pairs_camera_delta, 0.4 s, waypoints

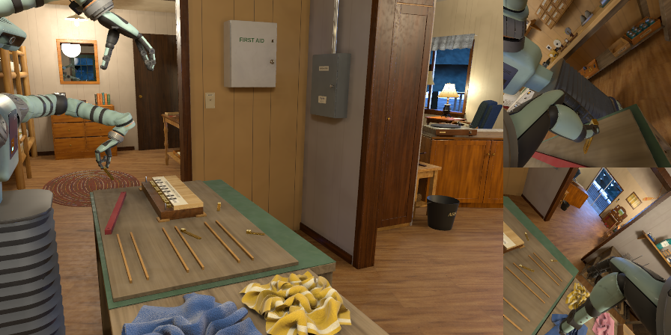R -280 -230 906, -1 97 23, 92 -8 40, 81, tips 13 -10 103, 18 89 104, 3 90 105. L -614 -6 1676, -1 97 24, 68 -17 71, 2, tips 13 -29 104, 13 -50 106, 5 -37 59. Base. Camera 506, 1 -97 -23

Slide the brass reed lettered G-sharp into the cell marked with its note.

R: position x=+1 y=+0 z=+0 rotation rx=+0.1 ry=+0.0 rz=+0.0 | L: position x=+78 y=+3 z=-73 rotation rx=+0.6 ry=-29.3 rz=-5.2 grip=-2 thumb thumb_x=+1 thumb_y=-7 thumb_z=-2 index index_x=+1 index_y=+7 index_z=-2 middle middle_x=+0 middle_y=+0 middle_z=-4 | base forward=+0 left=+0 turn_left=+0.0
